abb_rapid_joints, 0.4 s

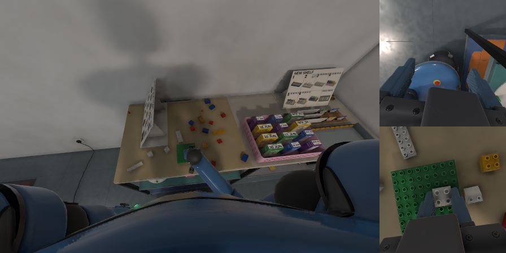R joints -37 -13 116 -17 -81 36, 404 -53 911, 47 -1 -88, -1 -100 0, 30. L joints 80 0 47 0 -47 0, 121 452 600, 0 0 -100, 98 -18 0, 94. Torso joints 768. Base. Camera 100 -8 1681, 54 -6 -84, -11 -99 0
T_ROB_R: MoveAbsJ [-36.6,-12.7,116.2,-16.6,-81.1,36.4], vmax, fine, tool0;
T_ROB_R: g_MoveTo 30.5;
T_ROB_L: MoveAbsJ [80.2,-0.2,46.7,0.0,-46.5,-0.4], vmax, fine, tool0;
T_ROB_L: g_MoveTo 94.0;
Set_torso [768.4];
Set_base [0.0,0.0,0.0];

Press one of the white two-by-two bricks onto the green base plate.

T_ROB_R: MoveAbsJ [-36.6,-12.9,113.0,-16.8,-77.8,37.4], vmax, fine, tool0;
T_ROB_R: g_MoveTo 19.0;
Set_base [0.1,-0.2,0.0];
